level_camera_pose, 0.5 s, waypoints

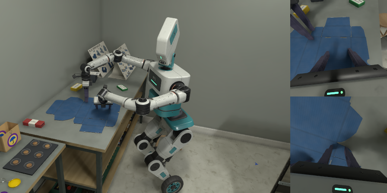R -387 840 1497, 0 100 0, -17 0 99, 50. L -238 843 1392, -11 76 64, 99 0 17, 80. Base. Camera 1663, 4 46 89, 100 -9 0
R403710624500600500483500599050 L441711598489576564599500517080 B500500500

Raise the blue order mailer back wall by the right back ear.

R405707632501600492491508599050 L440714598489576564599500517080 B499500500
